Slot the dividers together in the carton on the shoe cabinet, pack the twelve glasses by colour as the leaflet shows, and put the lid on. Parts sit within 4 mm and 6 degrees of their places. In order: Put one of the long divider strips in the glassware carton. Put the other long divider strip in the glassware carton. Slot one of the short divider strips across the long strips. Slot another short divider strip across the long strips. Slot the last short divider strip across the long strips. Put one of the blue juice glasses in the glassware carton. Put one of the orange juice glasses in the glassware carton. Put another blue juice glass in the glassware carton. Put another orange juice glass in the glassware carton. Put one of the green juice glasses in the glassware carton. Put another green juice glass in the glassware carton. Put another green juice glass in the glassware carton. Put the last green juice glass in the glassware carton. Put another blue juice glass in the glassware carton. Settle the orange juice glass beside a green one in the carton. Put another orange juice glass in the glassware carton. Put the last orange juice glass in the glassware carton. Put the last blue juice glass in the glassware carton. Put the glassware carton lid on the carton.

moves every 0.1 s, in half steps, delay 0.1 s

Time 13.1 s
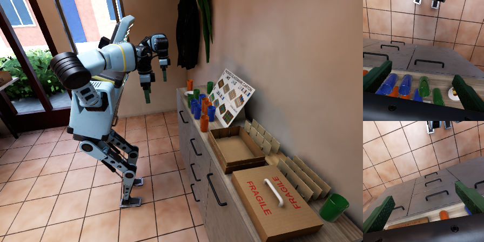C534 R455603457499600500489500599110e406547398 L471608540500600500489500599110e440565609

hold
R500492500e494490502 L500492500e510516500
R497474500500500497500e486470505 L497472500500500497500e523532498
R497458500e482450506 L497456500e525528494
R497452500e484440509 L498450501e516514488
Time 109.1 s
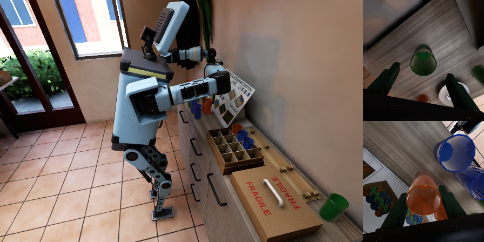C534 R544644522500600500405500533055e545579445 L562643619500600500443500418082e485590618

R514402462e498452454
R522414439500504500500e498454437
R526434421500506500500e500468423
R532454406500508500500e499480408
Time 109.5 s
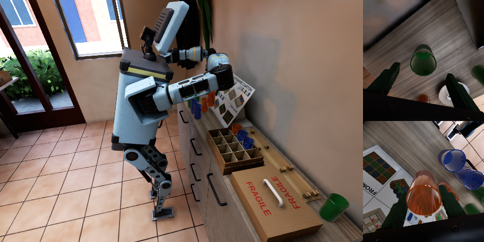C534 R548625510500600500406500535055e545570432 L562643619500600500443500418082e485590618

R533474398498508501500e497494402
R535486394498508501500e491498402
R534498395500506500500e487506402
R535502394500506500500e483512408
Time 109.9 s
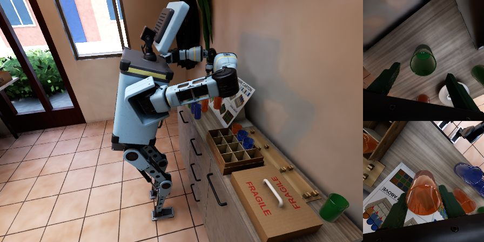C534 R556622488500600501408500540055e543570411 L562643619500600500443500418082e485590618

R535504394498508501500e477512410
R535504394498508501500e472512413
R535502394500506500500e469514418
R535502394499506498500e466518421
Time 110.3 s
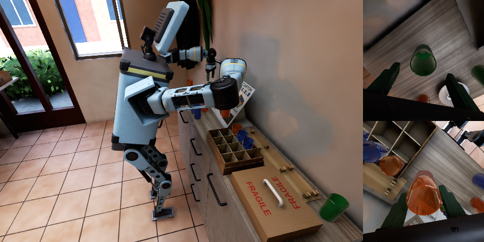C534 R564623465500600501410499544055e538573391 L562643619500600500443500418082e485590618

R535500394499506498500e464518429
R534502395498506501500e463514438
R535502394500508500500e461512442
R537502392499508498500
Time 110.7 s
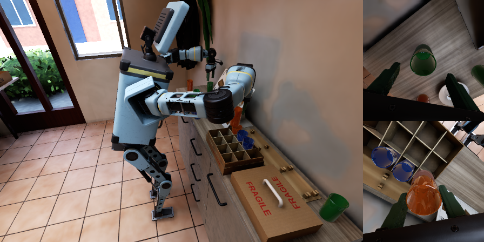C534 R572623442500600501413500549055e529576377 L562642619500600500443500418082e485590618

R535504394498506501500
R534498395500506500500
R534502395499508498500
R531502402499506498500e471506472
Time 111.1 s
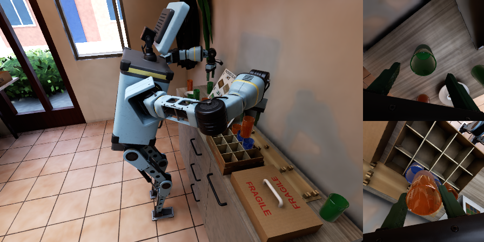C534 R580624419500600501415500553055e522581368 L562643619500600500443500418082e485590618

R528502417499506498500
R520500440
R511502464498502501500
R505498484
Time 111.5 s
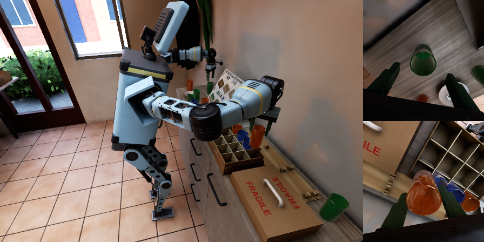C534 R584624405500600500417500556055e519581365 L562643619500600500443500418082e485590618

hold
R500500500
hold
L500502500
R498510501 L500512500
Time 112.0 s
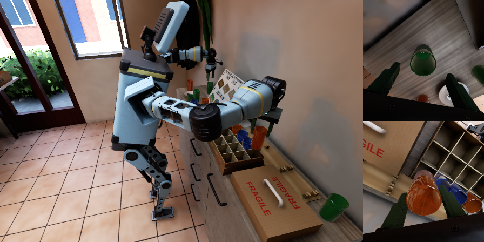C534 R585624404500600500417500556055e519581365 L562643619500600500443500418082e485590618

R498526501 L502524499
R498546501 L503544500
R499560498 L503556500
R499562498 L500550500
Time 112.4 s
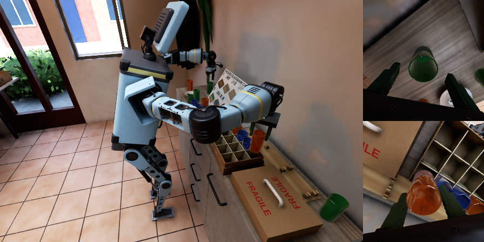C534 R584633404500600500417500556055e518585364 L562652619500600500443500418082e485594618

R500558500 L500532500500500500468
R500562500e498514497 L500516500
R499568498e499510498 L500508500
R499556498e499512498
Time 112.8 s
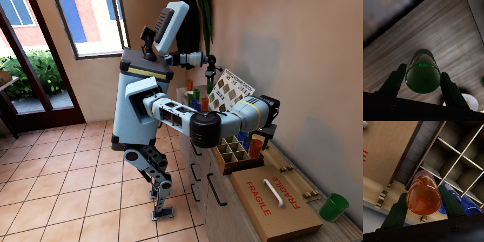C534 R584648404500600500417500556055e518588363 L562656619500600500443500418055e485596618

R500538500 L500500500500500500492
R498526501 L498490501
R500514500 L498476501
L499450498
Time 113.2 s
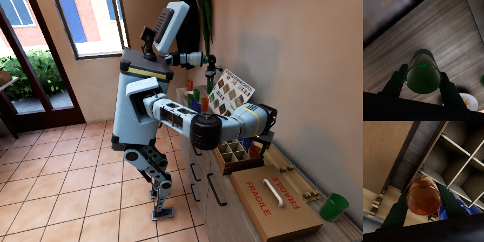C534 R584653405500600500417500556055e519590363 L562654619500600500443500418055e485595618

R499506498500500500515 L500428493
L498408484
L495402474e499454498
L490406460e496454498
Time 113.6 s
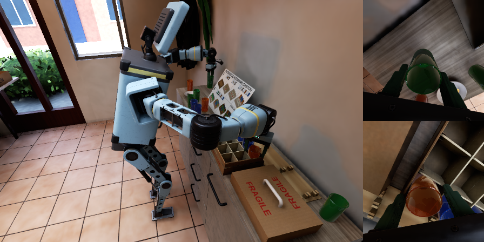C534 R584654404500600500417500556070e519590363 L561636616500600500443500418055e485587618

R500496500 L485414444e498460497
R500488500 L483430428
R501476502 L481448414
R507462502 L476468405500498500500
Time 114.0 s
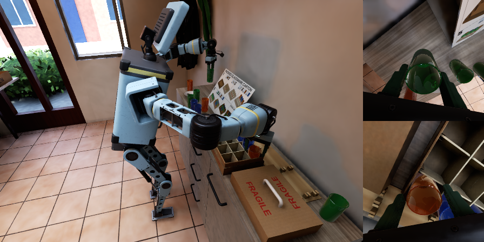C534 R584651404500600500417500556070e519589363 L558621601500600500443500418055e484580617

R517454502500502500512 L476480401
R544466505500504500500 L474492399
R572484509500508500500 L477502400
R592494513498510501500e563488570 L480506397
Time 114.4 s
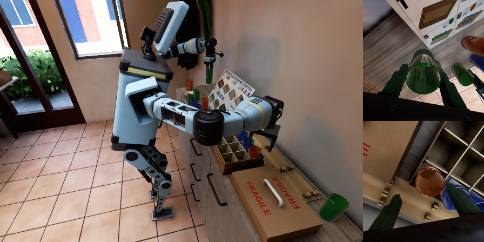C534 R593644406500600501419500559082e525587369 L552618579501600501444501417055e487579615

R602492513499510498500 L480506397
R597490512499510498500 L482506399e530492473
R583494510499510498500 L483510400498498501500e535490466
R560496507 L484510399e537494462
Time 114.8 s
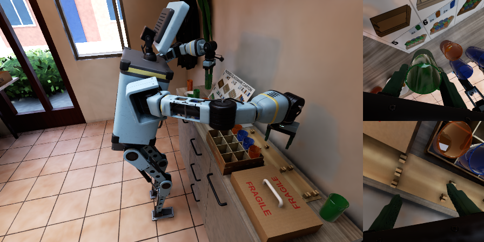C534 R613643409499600501424499565082e539587389 L549620557500600500444500417055e494577609

R538496504499504498500 L484510399e541494454
R518498501 L485510396e543494448
L484514399e542496446
R502500499499500498500 L485512406
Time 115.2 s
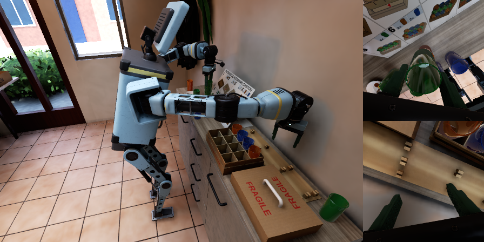C534 R618643410499600500425499566082e542588397 L545623535500600500444500417055e503576598

L487508420500500500500
L491506442
L495504464
L498502484
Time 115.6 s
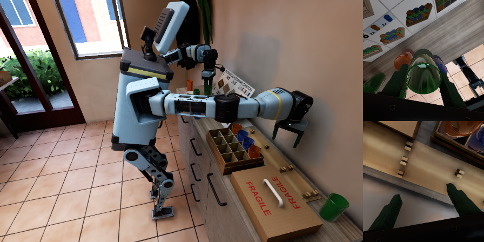C534 R619643410500600500425500566082e542587396 L543624521500600500445500417055e508576589

hold
hold
hold
B500497500
B500492500
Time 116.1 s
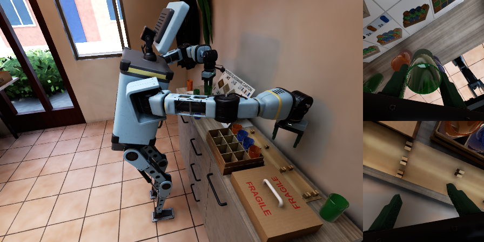C534 R619642410500600500425500566082e542587396 L543624521500600500444500417055e509576589

B500488500
B500484500
B500480500
B500476500
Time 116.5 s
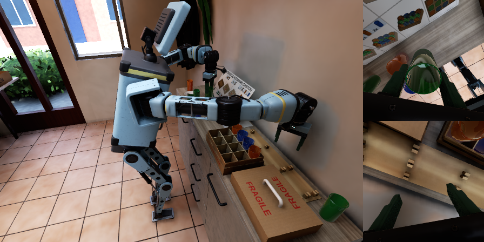C534 R620643403500600500425500566082e544587389 L545624514500600500444500417055e510576582

B500473500
B500471500
B500468500
B500466500
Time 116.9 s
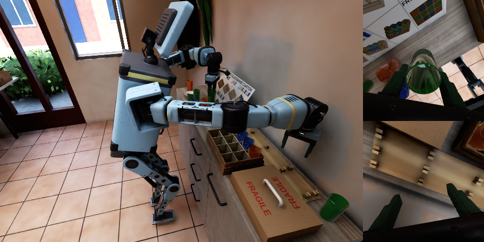C534 R623643391500600500425500566082e547587377 L548624502500600500444500417055e513576570

B500465500
B500463500
B500462500
B500462500
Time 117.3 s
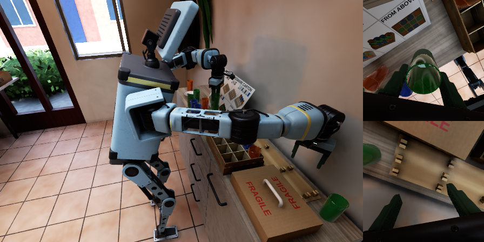C534 R627643375500600500425500566082e550587362 L551624486500600500444500417055e516576554

B500462500
B500463500
B500464500
B500466500
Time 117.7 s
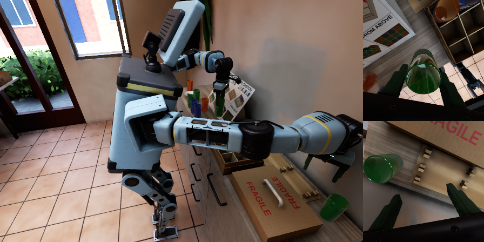C534 R630643359500600500425500566082e554587346 L555624470500600500444500417055e520576538

B500468500
R498500501 B500470500
B500473500
B500477500
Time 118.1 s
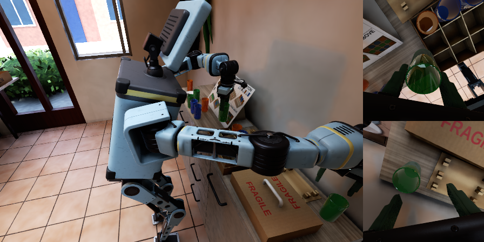C534 R633643346500600500425500566082e557587333 L558624457500600500444500417055e523576526

B500480500
B500484500
B500488500
B500492500
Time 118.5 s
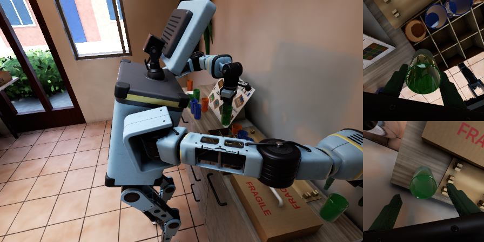C534 R635643339500600500425500566082e558587326 L560624450500600500444500417055e525576519

hold
hold
hold
hold
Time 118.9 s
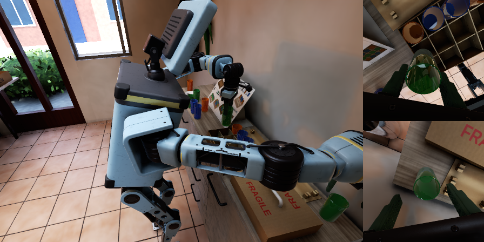C534 R635643338500600500425500566082e559587325 L560624450500600500444500417055e525576518

hold
R500510503 L502508493
R498520507 L504518492500502500500
R498538507 L504538492
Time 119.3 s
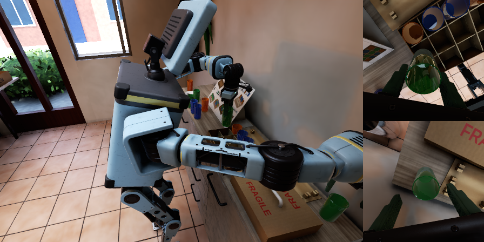C534 R635645339500600500425500566082e559588325 L560626448500600500444500417055e525577517

R500550503 L504552495502502499500
R500546500 L502556496
R500528500500500500468 L502548499
R500514500 L500552500
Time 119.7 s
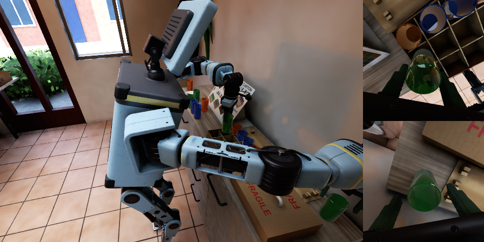C534 R635654340500600500425500566075e559593325 L561638447500600501443501418055e527583517

R498508501 L500556500
L500560500
R499500498 L500558500
R499490498 L500544500
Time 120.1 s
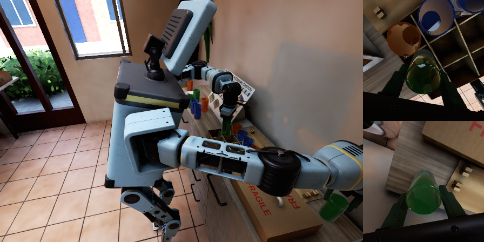C534 R634654340500600500425500566055e559593325 L561650448500600501443501418055e527590517

R500476500500500500492 L500526500
R496448505 L500514500
R490424510 L498510501
R478412521e487452480 L498506501
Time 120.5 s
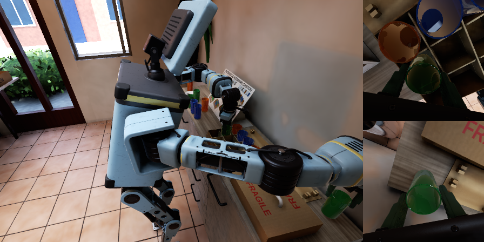C534 R634644340500600500425500566055e558588323 L561655448500600501443501418055e528592517

R465414536e484450475 L500502500500500500515
R447432552501498502500e476462465
R435452566503496500504e478474464
R425472574501494502500e479484468
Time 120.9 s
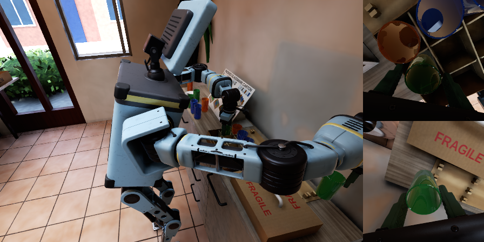C534 R623629351501600500424501565055e553580316 L561655447500600501443501418070e528592517

R422486576501496502500e485492476 L500498500
R422494576501496502500e487492482 L500488500
R422498576502496503500e494494492 L500474503
R422496579503496500500e496490498 L497454510
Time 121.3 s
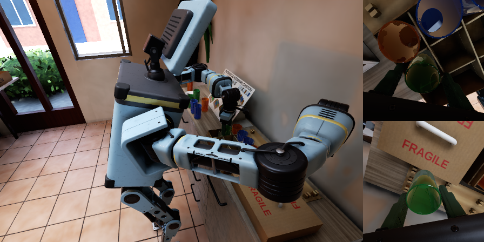C534 R606627366500600500422501562055e550578312 L561652448500600501443501418070e527591517

R422498579501496502500 L494450522500500500512
R422494579501496502500 L488462551
R420498580501496502500 L481486582
R420496580501496502500 L476496601
